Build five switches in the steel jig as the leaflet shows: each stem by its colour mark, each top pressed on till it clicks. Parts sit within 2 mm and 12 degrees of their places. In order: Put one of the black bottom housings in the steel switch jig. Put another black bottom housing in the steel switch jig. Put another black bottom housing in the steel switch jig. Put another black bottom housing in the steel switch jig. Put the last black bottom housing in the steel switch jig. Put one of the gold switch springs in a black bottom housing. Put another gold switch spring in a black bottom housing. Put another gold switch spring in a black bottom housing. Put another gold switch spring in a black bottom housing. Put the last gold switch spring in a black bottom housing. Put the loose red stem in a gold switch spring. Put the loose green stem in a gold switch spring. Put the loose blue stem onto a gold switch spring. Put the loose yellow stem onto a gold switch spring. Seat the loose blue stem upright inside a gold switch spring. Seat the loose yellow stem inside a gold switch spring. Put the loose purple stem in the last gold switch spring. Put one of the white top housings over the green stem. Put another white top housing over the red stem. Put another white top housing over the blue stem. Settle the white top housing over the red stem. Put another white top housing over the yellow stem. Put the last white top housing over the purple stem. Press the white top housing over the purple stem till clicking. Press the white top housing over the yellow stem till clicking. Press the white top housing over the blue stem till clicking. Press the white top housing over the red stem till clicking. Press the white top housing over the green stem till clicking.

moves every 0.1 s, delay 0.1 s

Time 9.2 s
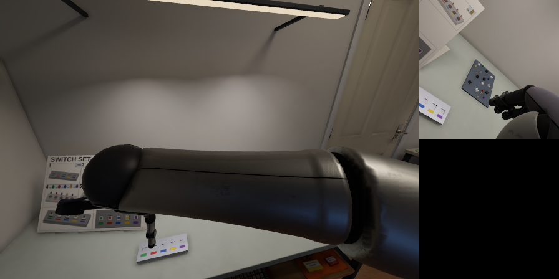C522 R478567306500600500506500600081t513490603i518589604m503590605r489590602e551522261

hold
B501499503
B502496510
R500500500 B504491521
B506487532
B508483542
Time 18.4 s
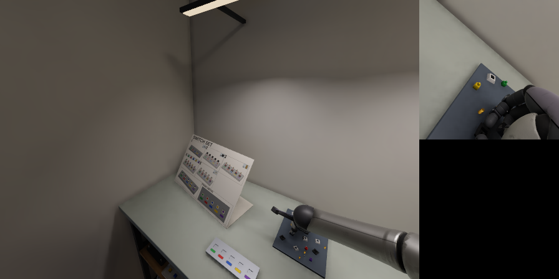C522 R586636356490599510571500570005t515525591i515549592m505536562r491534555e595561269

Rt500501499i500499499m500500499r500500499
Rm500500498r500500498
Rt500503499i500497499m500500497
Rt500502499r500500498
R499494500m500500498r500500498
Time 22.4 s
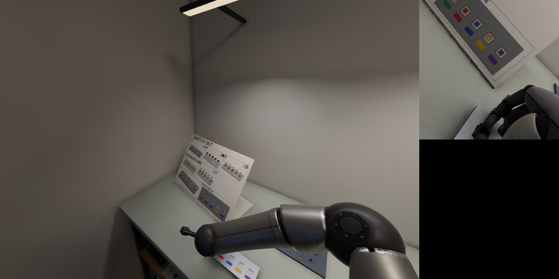C522 R510635338489599508559500581005t514525591i515548592m505537559r492534552e559552287

hold
hold
hold
Rt500501500i500498499
R499500499499500499500t500499500i500499500
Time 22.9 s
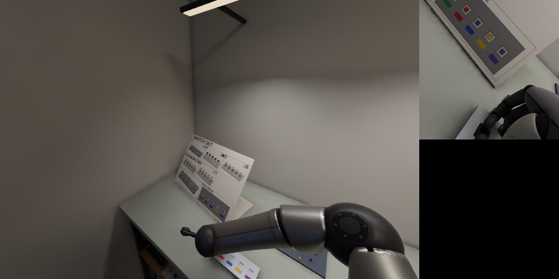C522 R510635338489599508559500581005t515525591i515548592m505537559r492534552e559552287

Rt500498500i500502500
R499499500499500499500t500497500i500503500
R499494500500500500500t499496500i499505500
R502488500501500501500t499492500i498512499m500500501r500500501
R511482500501502501500i498512499m500500503r500500502e515493492
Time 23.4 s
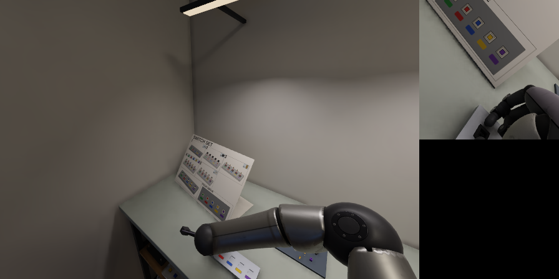C522 R510635338490599507559500581011t514521591i515552592m505537559r492534552e558552287

R523480502501504501500t500496500r500500503
R539482504500509500500t500499500
R553487506500514500500i500501500m500500501
R562493507500517500500m500500501e533499485
R565497507500519500500e533503486
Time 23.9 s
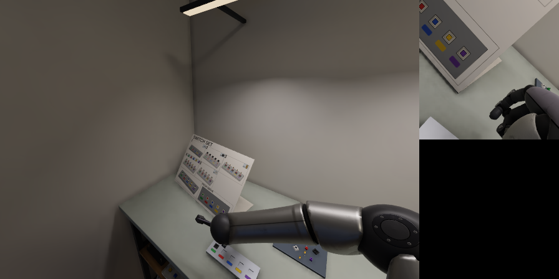C522 R525628340490599509568500573021t514516591i514563591m505536562r491534555e567548283

R566499507500519500500e531505486
R566499508500520500500e527505486
R566500508500520499500e525506487
R565501507500519499500e522507488
R560504507500516499500e520509490
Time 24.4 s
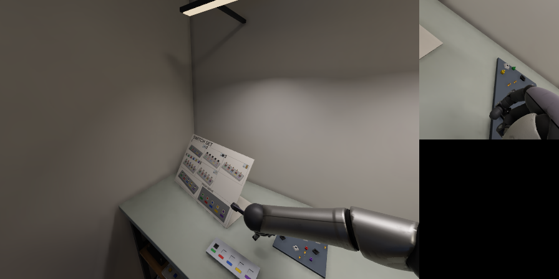C522 R554627344492599512586500551021t514516591i514563591m505536562r491534555e580550277

R552507506500513500500
R537510504500508500500
R522511502
R509507500
R503503500
